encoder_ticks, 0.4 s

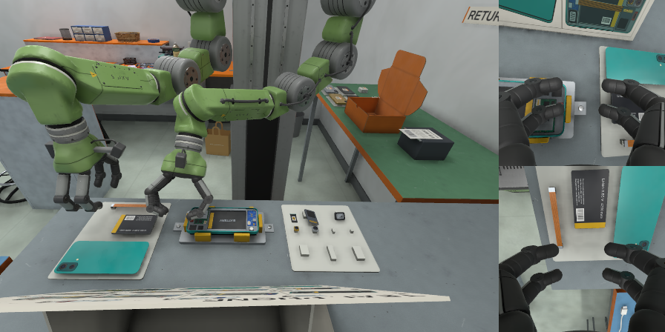R joints 26 -11 77 42 127 138 101, 473 -390 83, 0 0 -100, 100 0 0, 52, tips 18 -34 133, 18 34 133, -18 34 133, -18 -34 133. L joints -55 2 51 47 129 84 -54, 505 -218 54, 62 -13 -78, 0 -99 17, 44, tips 18 30 130, 18 -30 131, -18 -30 130, -18 30 131. Torso joints 741. Base. Camera 861 -71 440, -82 2 -57, 0 100 3
2344,1918,2928,2526,3497,3621,3201,52,18,-34,133,18,34,133,-18,34,133,-18,-34,133,1423,2066,2624,2588,3510,3008,1438,44,18,30,130,18,-30,131,-18,-30,130,-18,30,131,741,0,0,2048

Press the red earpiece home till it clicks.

2344,1921,2925,2525,3497,3620,3202,53,18,-35,134,18,35,133,-18,35,133,-18,-35,133,1420,2083,2592,2574,3495,2993,1495,43,18,30,130,18,-30,131,-18,-30,130,-18,30,131,741,0,0,2048
